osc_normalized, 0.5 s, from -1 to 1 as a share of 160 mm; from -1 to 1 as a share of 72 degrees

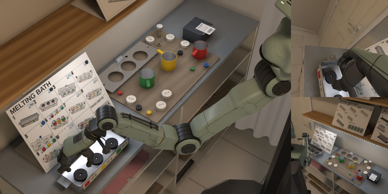R 771 166 78, 0 0 -100, 98 18 0, 56, tips 19 19 149, 31 93 150, 8 94 150, -14 49 79. Base. Camera 479 1080 1422, 3 -69 -72, -100 -4 0

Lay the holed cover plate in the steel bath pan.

[-0.197, -0.530, 0.121, 0.004, -0.021, -0.085, 0.58, 0.001, 0.081, 0.000, 0.000, -0.088, 0.000, 0.000, -0.088, 0.000, 0.000, 0.000, 0.000, 0.000, 0.000, 0.000]
